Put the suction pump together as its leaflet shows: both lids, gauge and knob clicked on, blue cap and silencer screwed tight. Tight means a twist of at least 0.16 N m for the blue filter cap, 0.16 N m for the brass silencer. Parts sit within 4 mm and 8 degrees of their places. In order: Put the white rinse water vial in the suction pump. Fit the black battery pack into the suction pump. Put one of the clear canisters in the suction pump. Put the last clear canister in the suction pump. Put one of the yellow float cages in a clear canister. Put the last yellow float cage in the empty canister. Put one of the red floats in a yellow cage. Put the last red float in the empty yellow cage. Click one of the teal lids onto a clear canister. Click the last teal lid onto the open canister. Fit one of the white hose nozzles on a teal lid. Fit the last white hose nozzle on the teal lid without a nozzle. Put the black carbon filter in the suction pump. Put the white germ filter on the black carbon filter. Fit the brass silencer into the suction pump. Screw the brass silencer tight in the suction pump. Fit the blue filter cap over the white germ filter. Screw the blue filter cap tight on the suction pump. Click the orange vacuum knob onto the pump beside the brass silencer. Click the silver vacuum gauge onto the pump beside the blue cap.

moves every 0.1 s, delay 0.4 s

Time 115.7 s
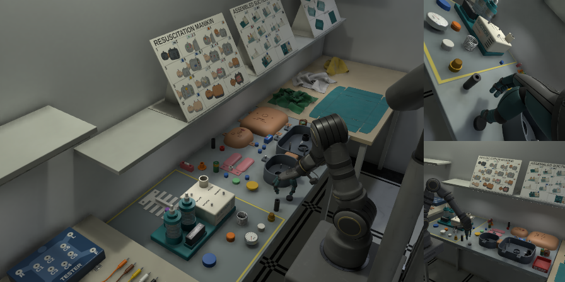C533 R570741531499600500404499527038t512514604i520565605m505565605e577638477

hold
hold
hold
hold
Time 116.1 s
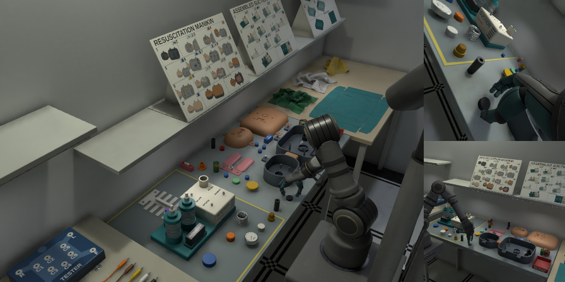C533 R574744532499600500404499527038t512514604i520565605m505565605e576641481

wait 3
R499504500
R498508500
R498510500
R499509501t500503500i500497500m500497500
R500507501t500505500i500495500m500495500
R500506501t500505500m500495500
Rt500504500i500495500m500495500
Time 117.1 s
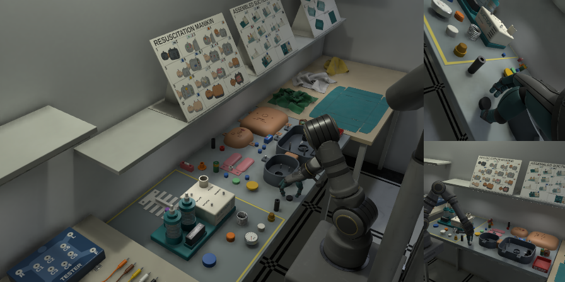C533 R574746532500600500404500527038t512514604i520565605m505565605e575642482

Rt500504500i500495500m500495500
Ri500495500m500495500
Rt500503500i500495500m500495500
Rt500499500i499500500m500495500
